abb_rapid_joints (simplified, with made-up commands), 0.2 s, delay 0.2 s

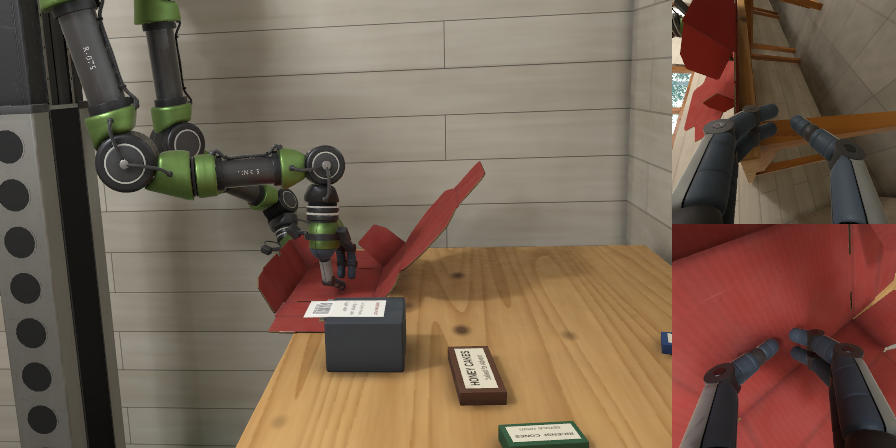R joints -16 5 86 -6 -96 -55, 499 -51 805, 18 50 -85, 28 80 53, 12, tips 0 -15 145, 12 14 146, -12 14 146. L joints 49 -4 67 31 -77 -119, 376 285 730, 49 -82 -31, -16 26 -95, 13, tips 0 15 145, 12 -15 147, -12 -15 146. Torso joints 687. Base. Camera 673 -1435 1187, -13 97 -19, 99 12 -4
T_ROB_R: MoveAbsJ [-15.9,5.3,86.2,-6.5,-95.9,-55.0], v10, fine, tool0;
T_ROB_R: g_MoveTo 11.6;
T_ROB_R: Set_thumb [0.0,-14.6,145.3];
T_ROB_R: Set_index [11.5,14.1,146.5];
T_ROB_R: Set_middle [-11.5,14.1,146.5];
T_ROB_L: MoveAbsJ [48.9,-3.7,67.1,31.3,-76.5,-119.1], v10, fine, tool0;
T_ROB_L: g_MoveTo 13.2;
T_ROB_L: Set_thumb [0.0,15.5,145.2];
T_ROB_L: Set_index [11.5,-14.8,146.6];
T_ROB_L: Set_middle [-11.5,-14.7,146.2];
Set_torso [687.4];
Set_base [0.0,0.0,0.0];

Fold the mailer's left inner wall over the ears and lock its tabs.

T_ROB_R: MoveAbsJ [-15.9,5.3,84.6,-6.6,-94.5,-54.8], v40, fine, tool0;
T_ROB_R: g_MoveTo 42.8;
T_ROB_R: Set_thumb [0.0,-45.5,150.2];
T_ROB_R: Set_index [11.5,14.4,146.6];
T_ROB_R: Set_middle [-11.5,14.4,146.6];
T_ROB_L: MoveAbsJ [45.0,-3.4,67.0,32.2,-74.9,-115.9], v80, fine, tool0;
T_ROB_L: g_MoveTo 13.9;
T_ROB_L: Set_thumb [0.0,15.7,145.2];
T_ROB_L: Set_index [11.5,-15.2,146.7];
T_ROB_L: Set_middle [-11.5,-14.8,146.2];
Set_torso [686.4];
Set_base [-0.1,-0.2,0.0];
